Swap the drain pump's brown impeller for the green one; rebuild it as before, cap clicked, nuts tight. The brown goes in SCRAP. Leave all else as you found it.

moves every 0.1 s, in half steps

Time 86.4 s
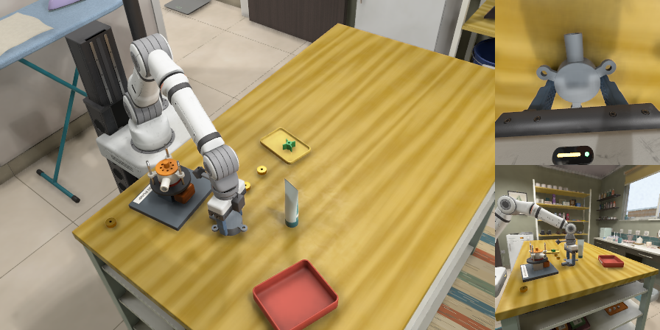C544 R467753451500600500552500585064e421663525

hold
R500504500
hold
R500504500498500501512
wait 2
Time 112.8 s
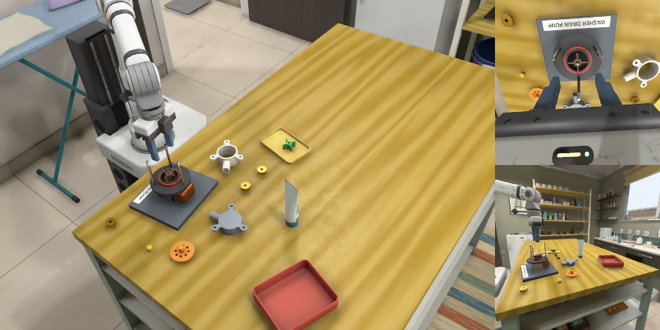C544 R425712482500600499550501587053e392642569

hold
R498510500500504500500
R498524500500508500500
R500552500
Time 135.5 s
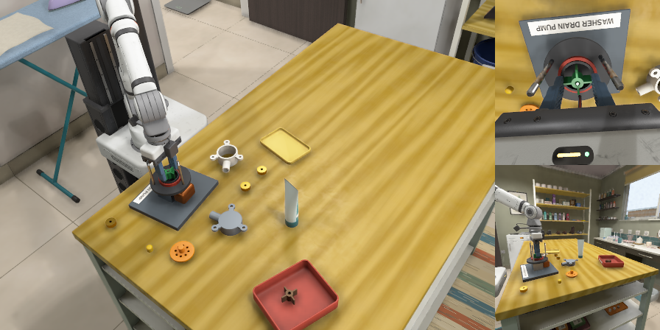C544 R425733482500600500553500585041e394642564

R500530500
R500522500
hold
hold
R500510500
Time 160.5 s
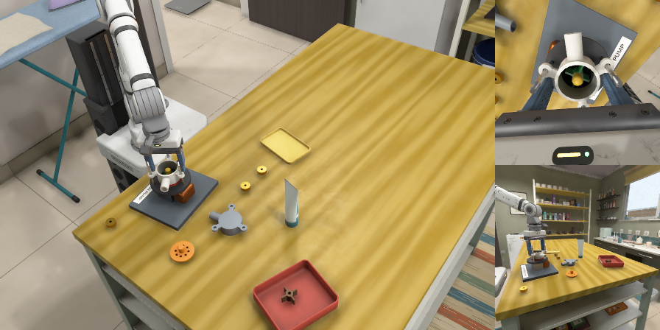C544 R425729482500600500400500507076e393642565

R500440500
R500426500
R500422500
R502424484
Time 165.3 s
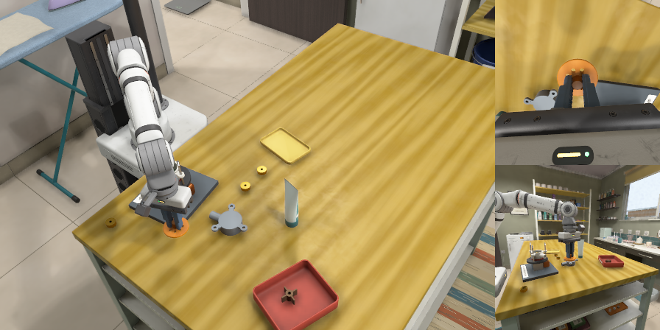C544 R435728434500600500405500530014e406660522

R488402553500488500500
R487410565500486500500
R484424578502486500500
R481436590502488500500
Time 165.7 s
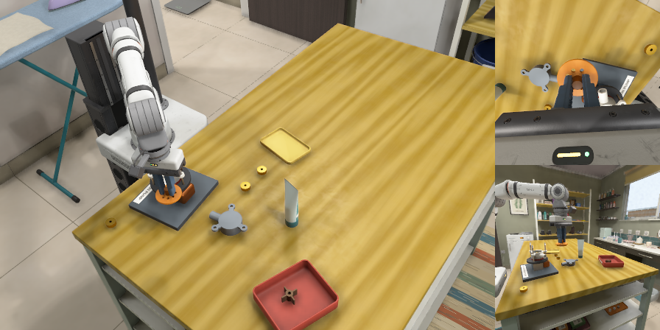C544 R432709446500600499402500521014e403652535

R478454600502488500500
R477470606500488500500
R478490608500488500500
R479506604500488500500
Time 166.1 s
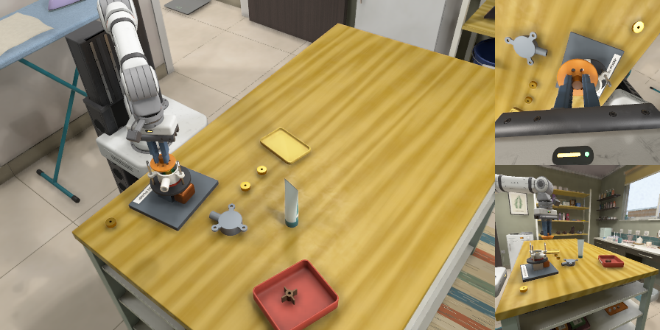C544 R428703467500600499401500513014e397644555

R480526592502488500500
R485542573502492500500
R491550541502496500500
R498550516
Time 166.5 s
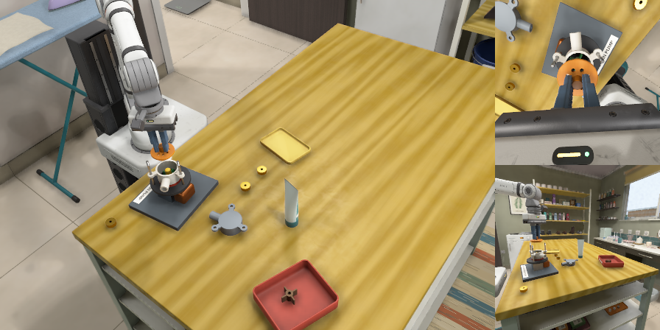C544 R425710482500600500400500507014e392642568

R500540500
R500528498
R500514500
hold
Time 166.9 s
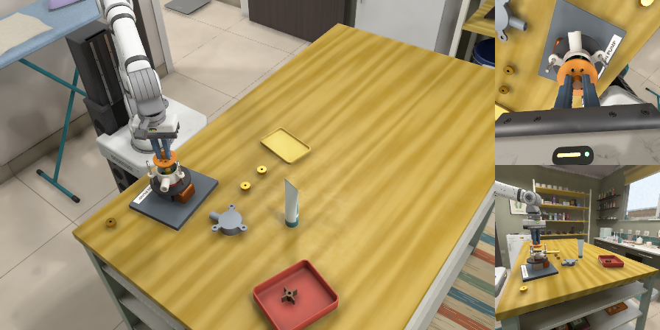C544 R425716482500600500400500507014e393642568

hold
hold
R498510500
R499520498
R499532498
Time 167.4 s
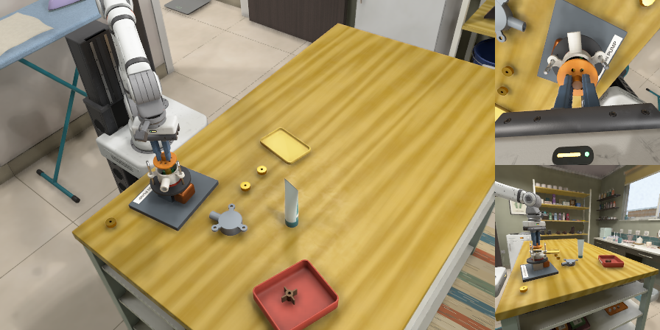C544 R424718482500600500400500507014e393642567

R500534498
R500530500
R500522502
hold
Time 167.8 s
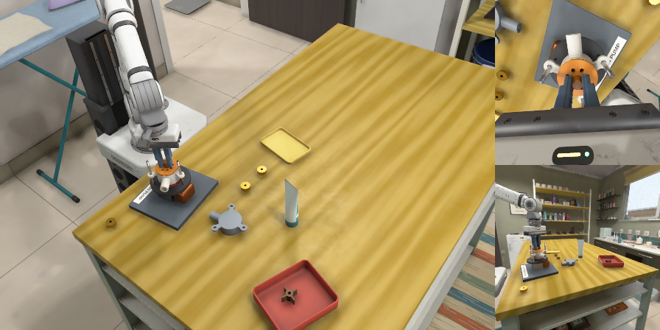C544 R424724482500600500400500507014e393642566

R500504500
hold
hold
R500502500500500500512
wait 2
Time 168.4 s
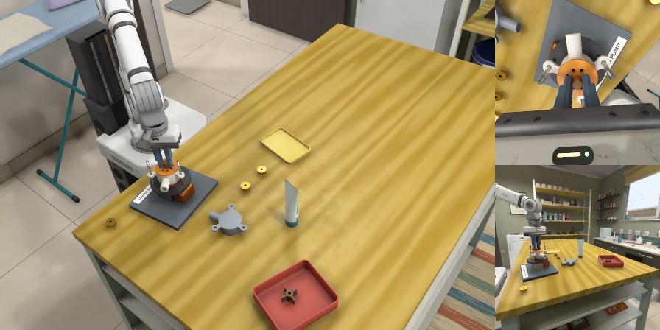C544 R424725482500600500400500507019e393642566

hold
hold
hold
R500490500
R500474500
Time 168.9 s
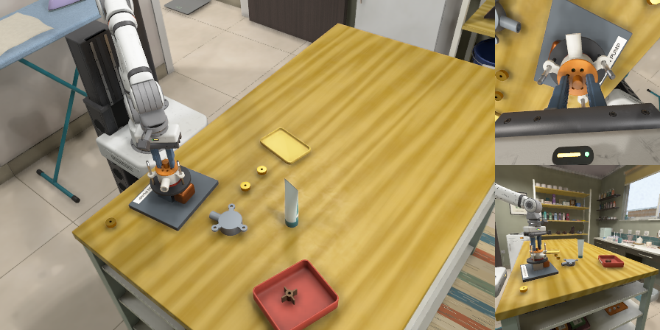C544 R424724482500600500400500507026e393642566

R500452500
R500434500
R513426491500510500500
R536426474500528500500
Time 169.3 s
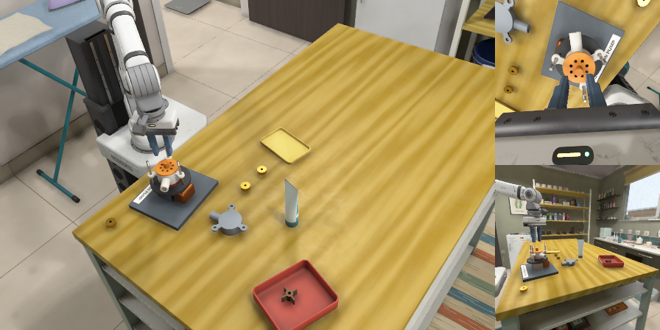C544 R426711481500600500401500512026e393642568

R561444456500548500540
R579468442500566500540
R589492436500578500540
R591512435500582498540
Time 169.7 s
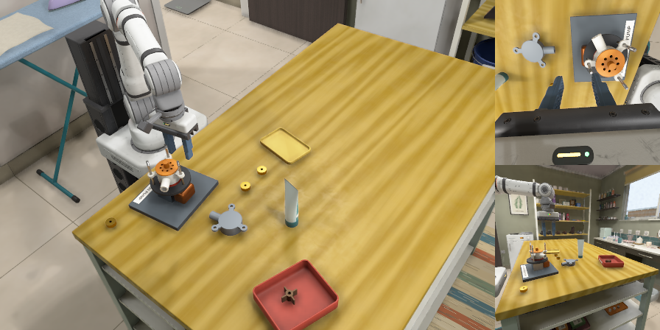C544 R442705469499600500416500555048e400644555

R589530436500582498533
R581546440500582498500
R574560445500582500500
R568574451500582500500
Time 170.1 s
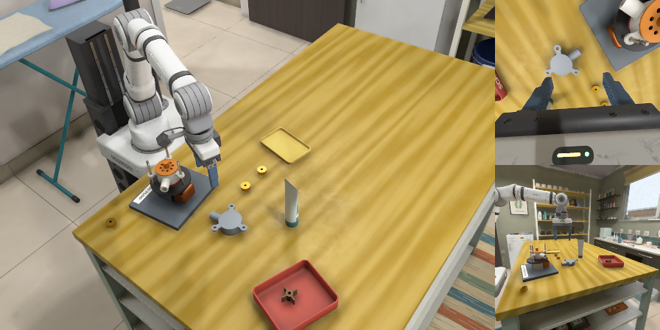C544 R458715458499600500459499591076e410651540

R556586459499582498500
R546596466499582498500
R531600477499582498500
R521602483500582500500
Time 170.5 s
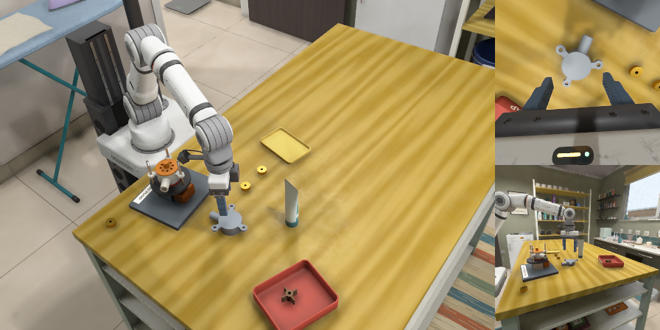C544 R466734452500600500514500599076e418658531

R511590490500576500500
R505568495500564498500
R502540500499542498500
R500516502500520500500
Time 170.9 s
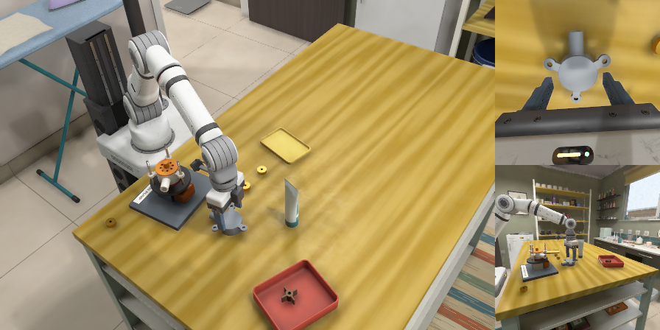C544 R467747451500600500551500586076e420661527

R500502500500506500500
hold
hold
hold
hold
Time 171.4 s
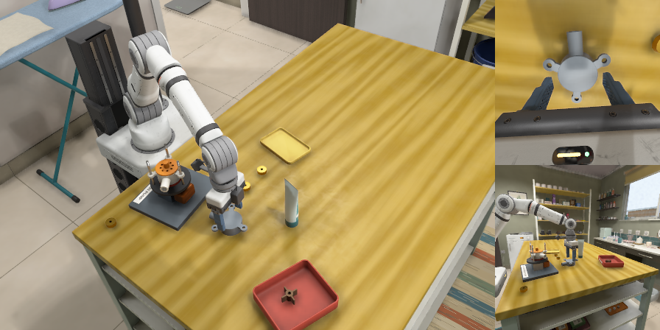C544 R468747451500600500552500586076e420661527

R500510500
R500522502
R500534500
R500534500
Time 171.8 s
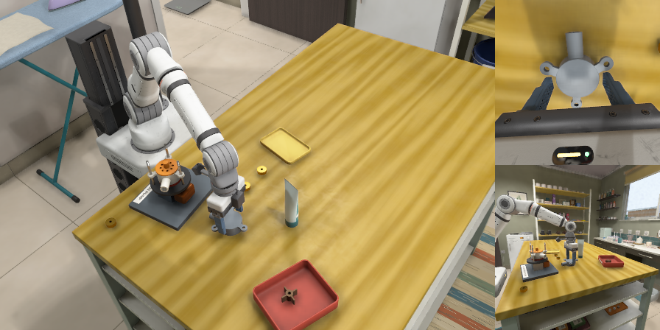C544 R468751451500600500552500586076e421662526

R500524500
hold
hold
R500500500500500500460
R500500500500500500460
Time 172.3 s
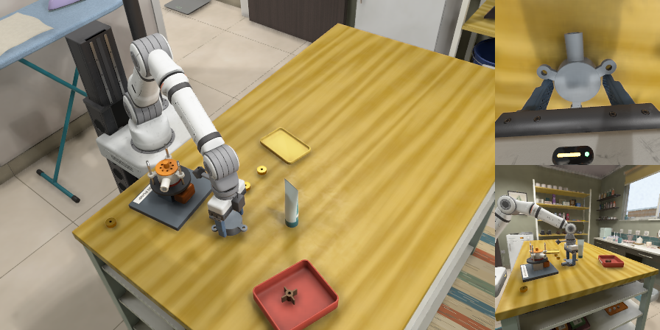C544 R468753451500600500552500586076e421663525

R500500500500500500460
R500498502500500500460
R500498500500500500460
R500498500500500500490
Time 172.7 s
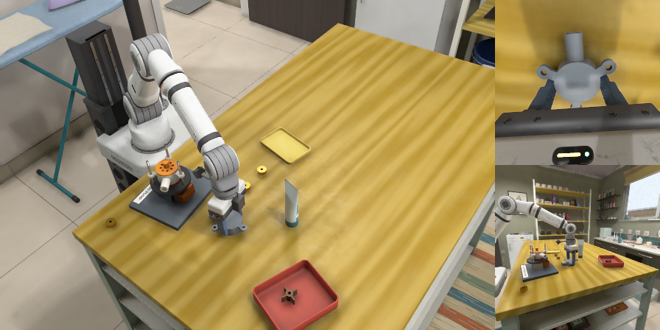C544 R468753451500600500552500586064e421663525

R500500500500500500490
R498500501500500500490
hold
hold
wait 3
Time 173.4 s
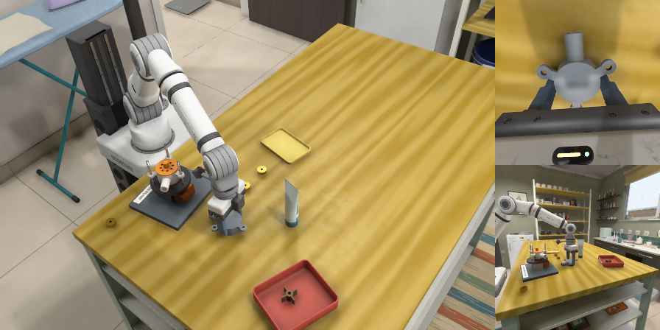C544 R467753451500600500552500586064e421663525

R500490500
R500478500500502500500
R500450500500516500500
R498424501500534500500
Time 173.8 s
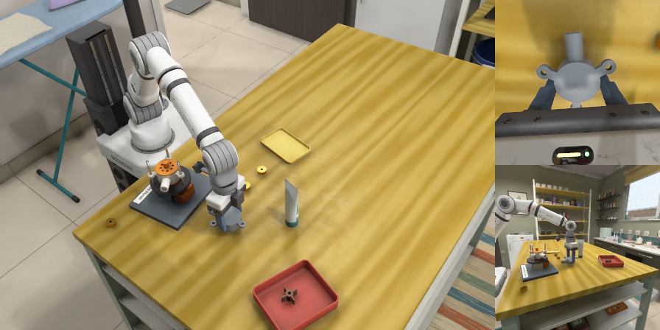C544 R467747451500600500557500582064e421662526

R495400505500554500500
R489392510500566500500
R482390514500570500500
R475392518500572500500
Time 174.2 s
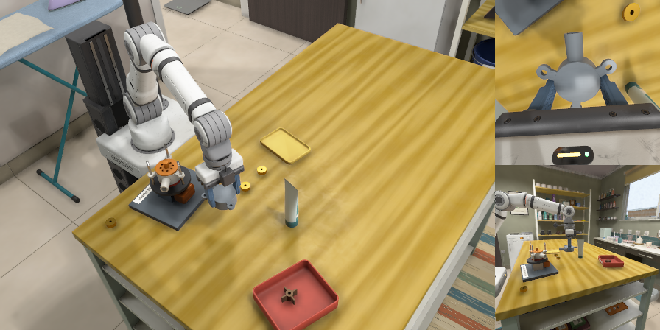C544 R465726453500600499587500549064e417657531

R467396525502572499500
R457400530502572499500
R444412539500572500500
R434426547500572500500
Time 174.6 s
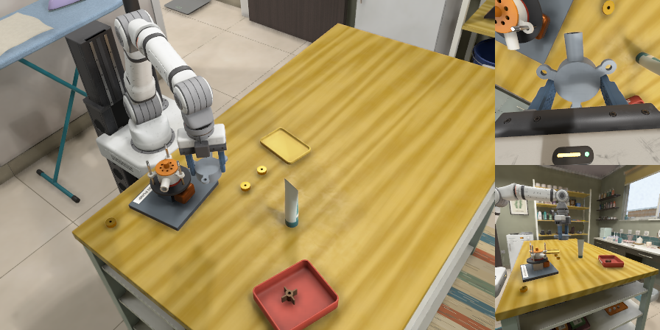C544 R456707459500600499600500501064e411652539

R424446555500572500500
R417464559502572500500
R411486564502572500500
R411504564502572500500
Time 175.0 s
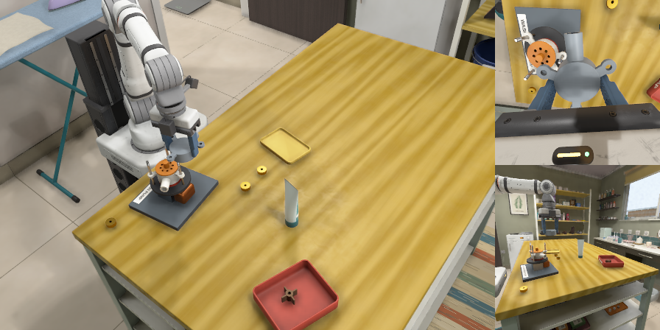C544 R439701471500600500588500453064e401645554

R414522561500572500500
R424532555500572500500
R444534541500562500500
R465528524502548500500
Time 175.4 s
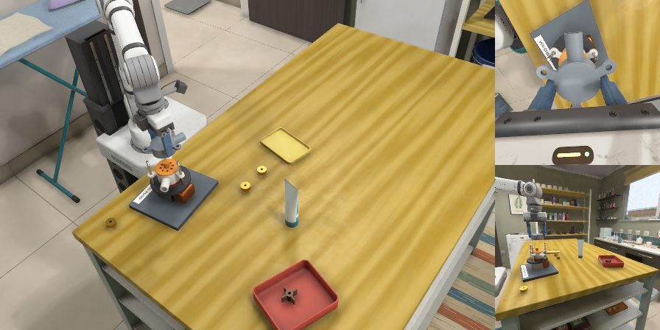C544 R425707481500600500558500418064e393642567

R485518509502526500500
R495508503500510500500
hold
hold
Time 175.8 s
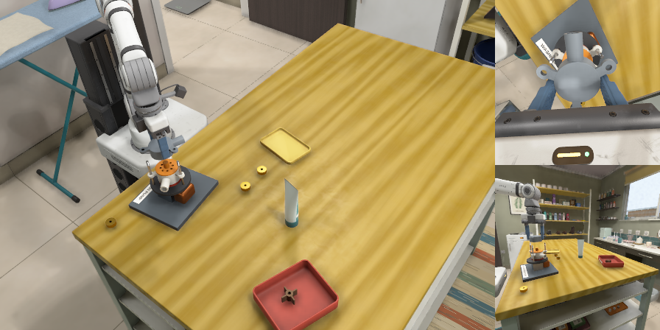C544 R424709482500600500551500414064e392642569

hold
R502510499
R502520500
R500534500
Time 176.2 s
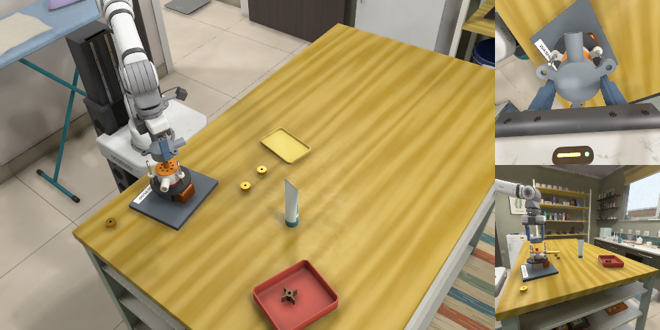C544 R424711482500600500551500414064e392642569

R500540500
R500542500
R500538500
R500530500
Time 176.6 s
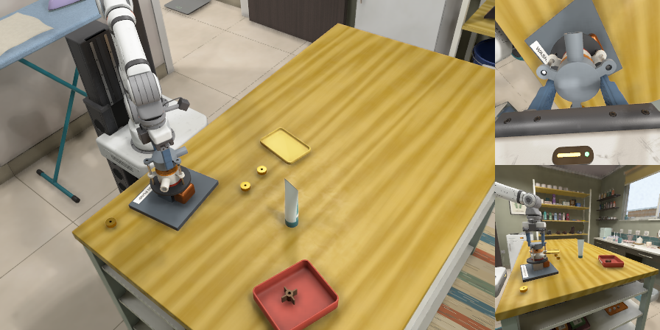C544 R424720482500600500551500414064e393642568

R500522500
R500512500
hold
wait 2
R500500502
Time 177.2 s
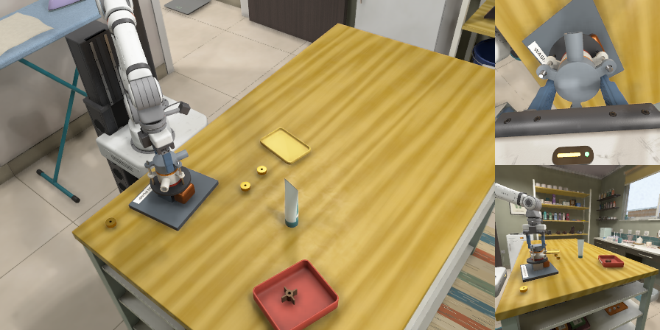C544 R424722482500600500551500414064e393642567

hold
R500504500
R500508498
hold
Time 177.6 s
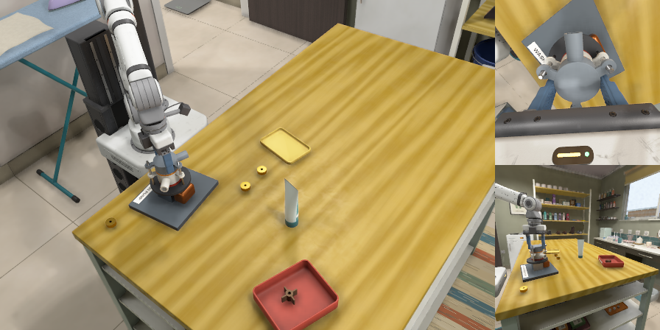C544 R424723482500600500551500414064e393642567

hold
R500504500500500500512
hold
hold
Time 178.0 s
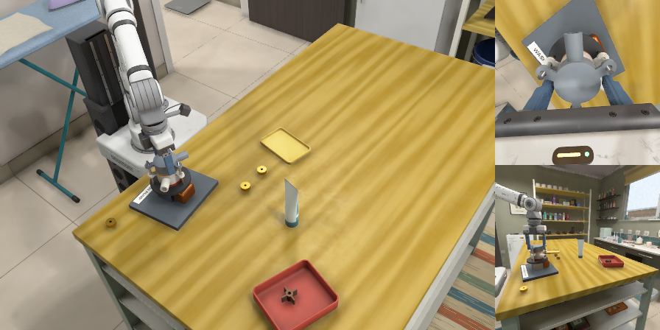C544 R424723482500600500551500414076e393642566

hold
R500496500
R500486500
R500470500
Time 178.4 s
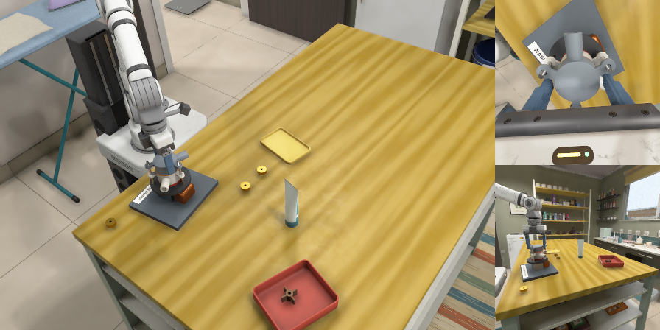C544 R424722482500600500551500414076e393642567

R500450502
R505436503500498500500
R531432508500482500500
R564440516500464500464
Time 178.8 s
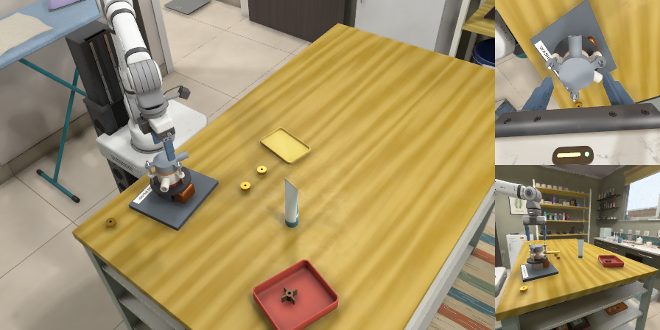C544 R428709483500600500558500418076e392642569

R591460525500444500500
R604480531500430500500
R609500532500424500500
R612512531502424500500
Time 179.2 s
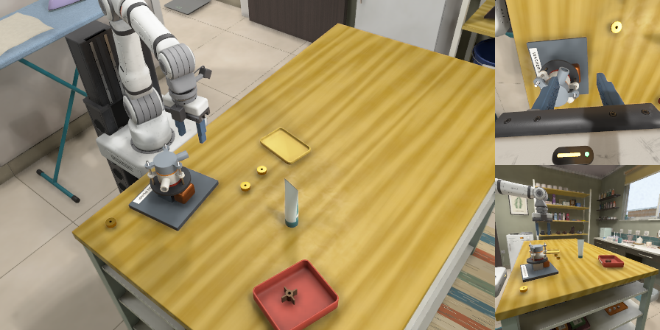C544 R448706489500600499589500454053e396642567

R610524530500424500500
R606532529500424500500
R602544530500424498500
R598554527500424498500
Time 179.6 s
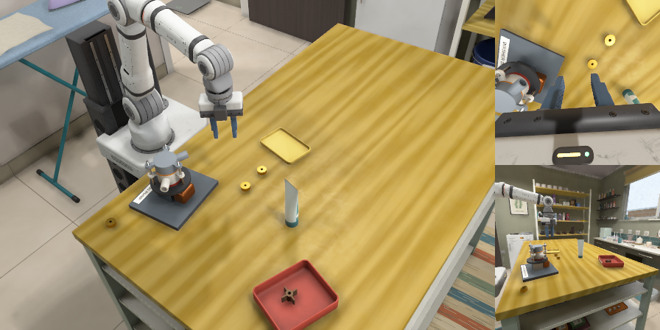C544 R469713495499600500600501505040e404644562

R589568525500422500500
R581578523500424500500
R567588519500424500500
R556596514500424498500
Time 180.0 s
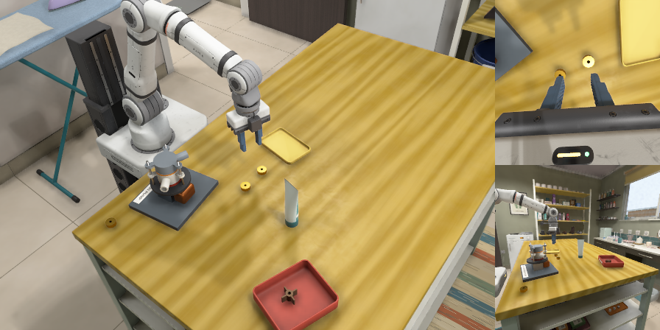C544 R484729499499600500583501555040e414647557

R539602510500424498500
R525600506500426500500
R514580503500434500500
R508554502500448500500
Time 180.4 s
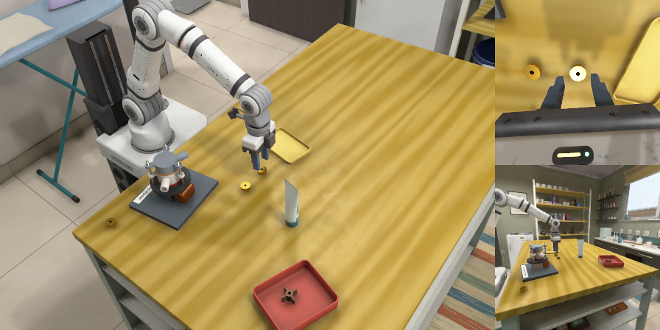C544 R489747501500600500548500588040e422650553

R501528502500470500500
hold
R498500500
hold
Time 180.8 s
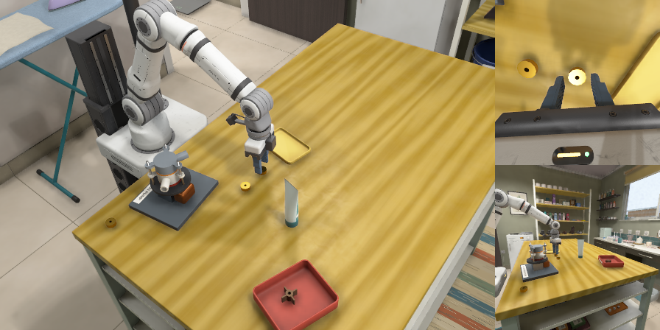C544 R489750501499600500540500592040e423651552

hold
hold
R500510500
R500520500
R500526500
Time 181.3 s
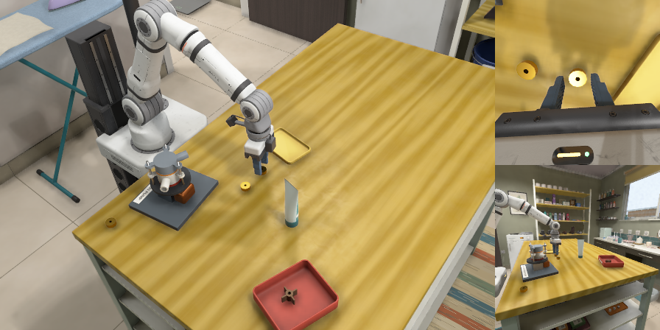C544 R489752501499600500540500591040e423651552

R500522500
R500514500
hold
hold
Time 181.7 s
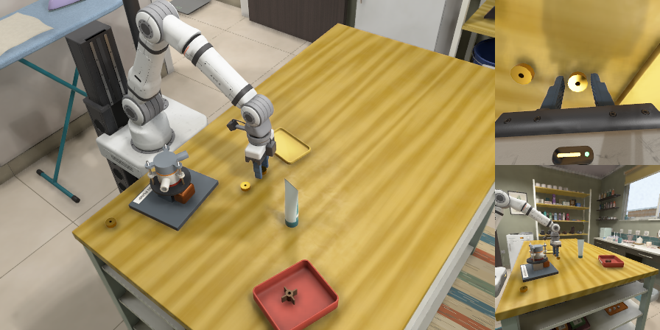C544 R489755501499600500540500591040e425652551

R500498500500500500460
hold
hold
hold
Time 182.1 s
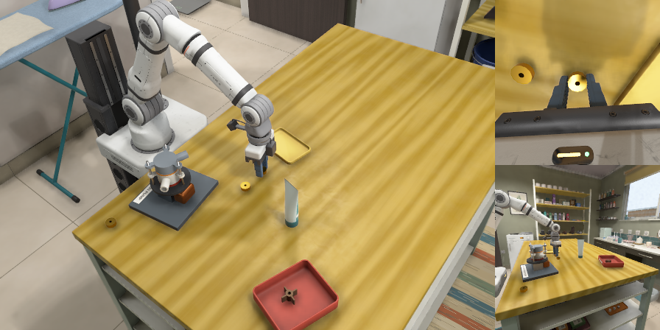C544 R489755501499600500540500591027e425652551

hold
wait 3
R500492502
R498478500500496498500
R494446499500480498500
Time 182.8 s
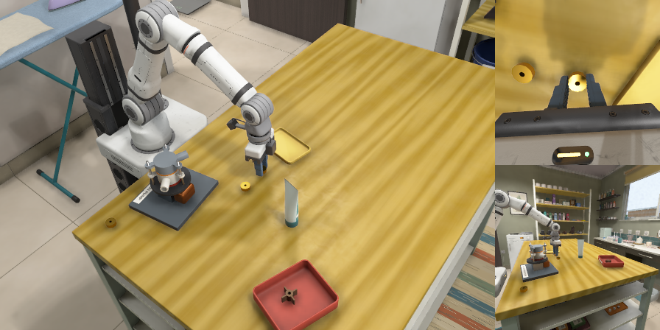C544 R489753501500600500540500592026e424651551

R489418495500460500500
R475398492498436501500
R460394486498422501500
R444398477500414500500
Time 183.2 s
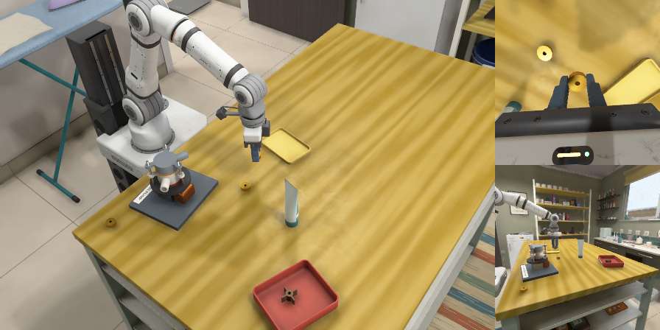C544 R485735499500600499502501600026e416648556

R433406472500412500500
R424416468500412502500
R416424466500412502500
R409436462500412502500
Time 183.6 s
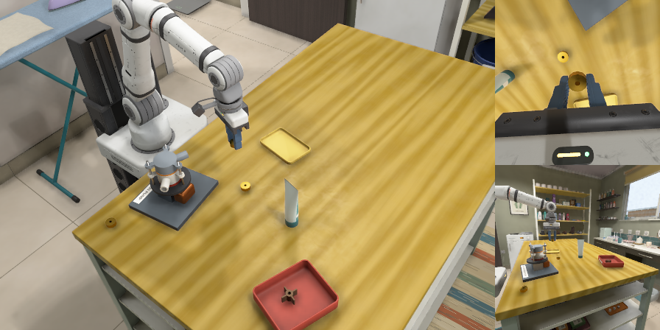C544 R470717493500600500445500583026e407645559

R405444459500412502500
R399452458498412501500
R397460457498412501500
R396472457500412502500
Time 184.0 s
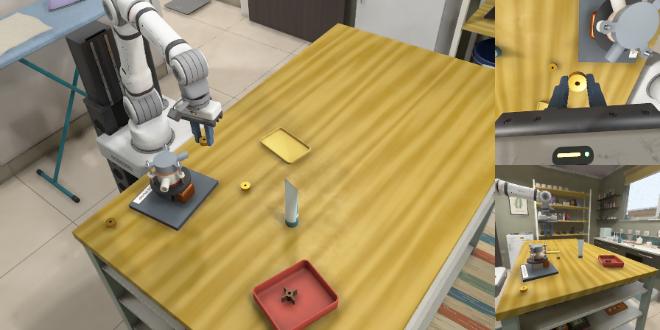C544 R451707484500600500407500537026e399643562

R403486459500414502500
R426504468500426502500
R452514479500442502500
R478514490500466502500
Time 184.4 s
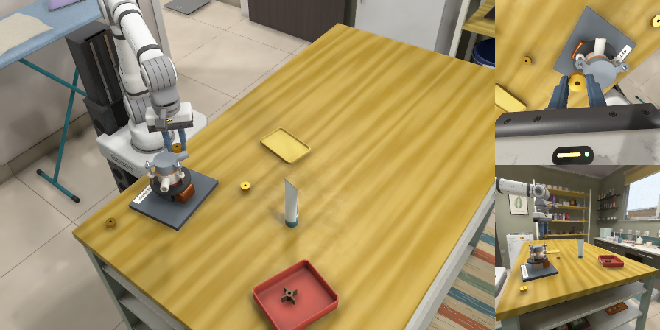C544 R435707478500600500401500487026e396643562

R495508497500486500500
hold
hold
R500498500
R500504498
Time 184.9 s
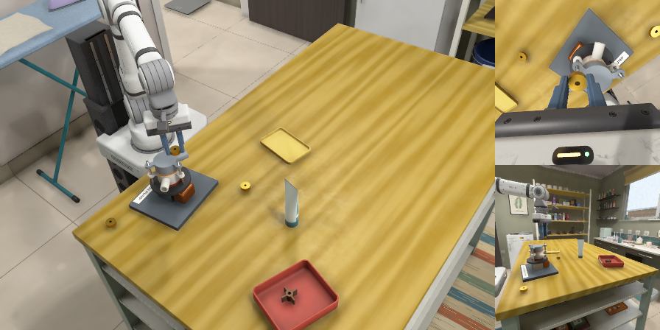C544 R434708477500600500402500481026e396643562

R500514494
R500528492
R501536494
R500534498
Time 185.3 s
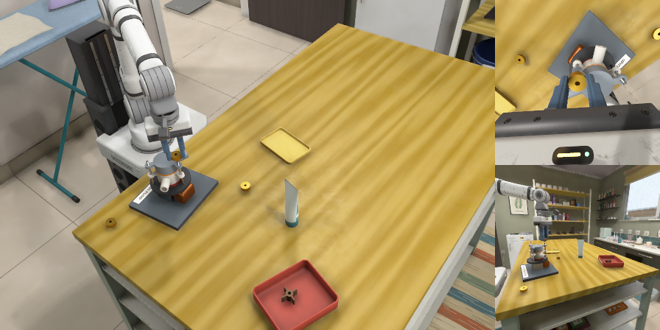C544 R435712476500600500402500481026e397643560

R500528500
R500518500
hold
hold
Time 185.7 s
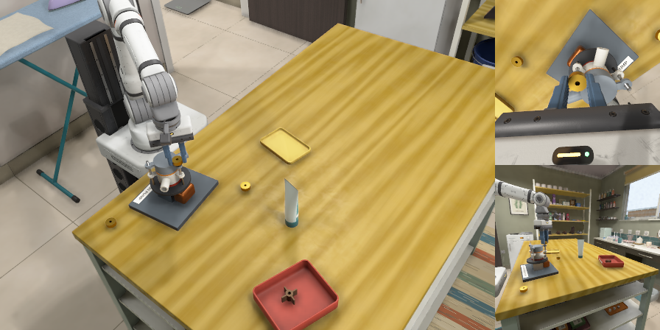C544 R435716476500600500402500481026e397643560

R500504500500546500500
R500504500500594500500
R500504500500624500500
R500504500500630498500
